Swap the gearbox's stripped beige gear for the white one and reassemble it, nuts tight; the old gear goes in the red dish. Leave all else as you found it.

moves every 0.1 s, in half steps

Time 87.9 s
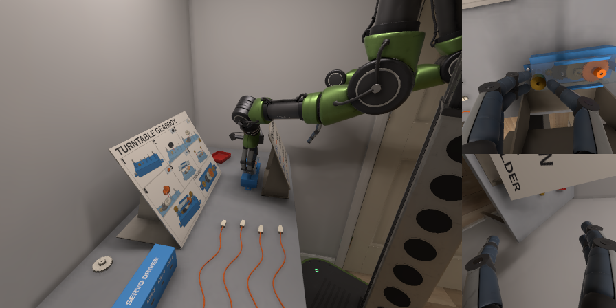C523 R578567480437571531437429531126t500425646i512574647m488574647e678502430 L519592429499600500541501591025t500521645i512479647m488479646e576511360

L502498500500640498500t500503501
L500498498500642498500
L502498498498640498500
L502498498498640500500
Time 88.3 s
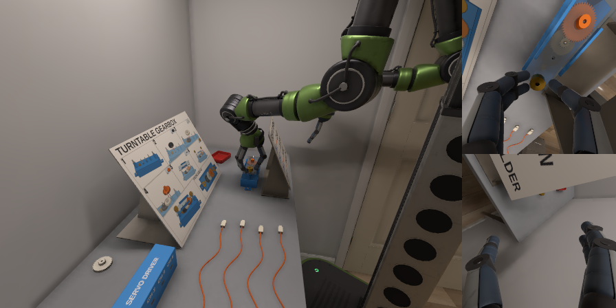C523 R578567480437571531437429532126t500425646i512574647m488574647e678502430 L520592429499600501595500531030t500524646i512477647m488478647e565511368

L502496498498612500500
L500496498498568500500
hold
hold
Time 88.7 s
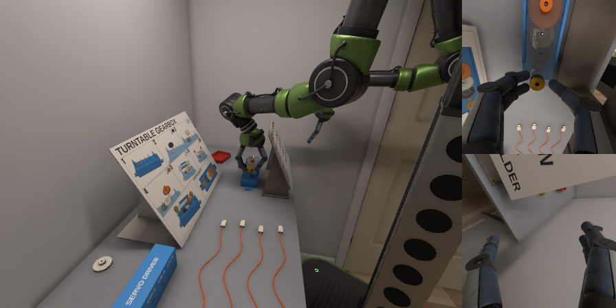C523 R578567480437571531436429532126t500425646i512574647m488574647e678502430 L520592429500600500598500482029t500524646i512477647m488478647e561511373

hold
Lt500498500i500501500m500501500
Lt500494500i500505500m500506500
L502500498
Lt500494500i500505500m500506500
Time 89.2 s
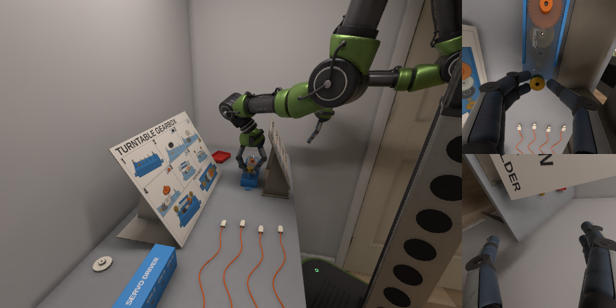C523 R578567480437571531437429532126t500425646i512574647m488574647e678502430 L520592429500600500598500482022t500520646i512481647m488481647e561511373

Lt500494500i500505500m500506500
Lt500499499i500501499m500502499
Lt500495498i500504499m500505498
Lt500490495i500508497m500509496
Lt500487495i500510497m500511496
